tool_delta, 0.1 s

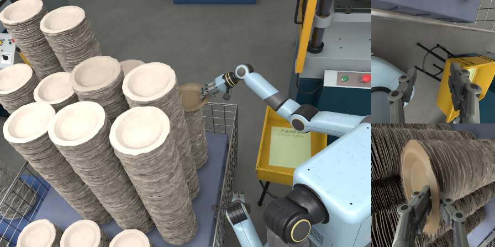R -60 1079 1024, -83 56 1, 56 83 -1, 5. L 63 1301 587, 8 82 57, 10 -58 81, 55. Camera 1944, -10 78 62, 99 13 0

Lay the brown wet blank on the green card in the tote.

R507491474503502502495 L500500500500500500501
